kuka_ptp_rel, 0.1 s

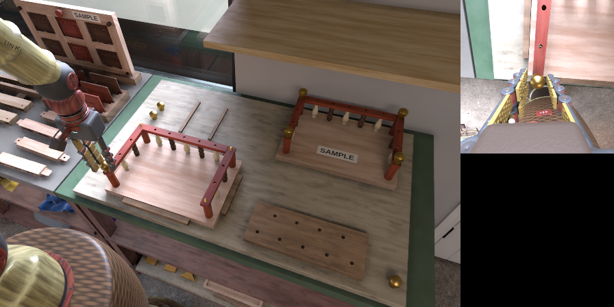R joints 1 -7 39 120 0 28 7, 393 -7 949, 0 0 -100, -13 -99 0, 34. Torso joints 252. Camera -93 -439 1623, 62 11 -77, 11 -99 -5

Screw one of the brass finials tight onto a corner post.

PTP_REL {A1 -0.01, A2 0.01, A3 0.00, A4 0.02, A5 0.06, A6 -0.04, A7 -11.86}
